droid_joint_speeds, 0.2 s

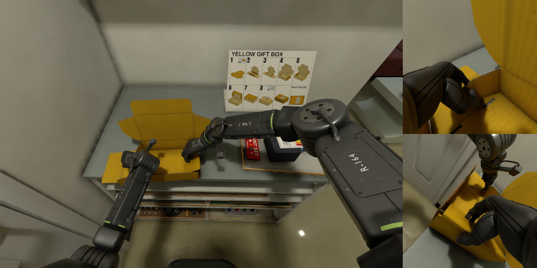R joints 79 11 -125 65 -35 28 105, 506 31 823, 1 2 -100, -4 100 2, 37, tips 13 12 106, 18 60 106, 3 63 107, -11 54 99, -23 65 92. L joints 8 8 -14 87 -37 -74 108, 533 276 795, 46 1 -89, -16 -98 -9, 0, tips 17 -31 91, 16 -42 92, 6 -38 53, -9 -36 47, -18 -35 42. Torso joints 790. Base. Camera 128 0 1455, 63 0 -78, 0 -100 0

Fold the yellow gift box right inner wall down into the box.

[-0.04, -0.02, 0.02, -0.06, 0.00, 0.02, -0.03, 0.73, 0.000, 0.000, 0.000, 0.000, 0.000, 0.000, 0.000, 0.000, 0.000, 0.000, 0.000, 0.000, 0.000, 0.000, 0.000, 0.01, 0.00, 0.00, -0.01, 0.00, 0.00, 0.00, 1.00, 0.000, 0.000, 0.000, 0.000, 0.000, 0.000, 0.000, 0.000, 0.000, 0.000, 0.000, 0.000, 0.000, 0.000, 0.000, -0.001, 0.000, 0.000, 0.00]
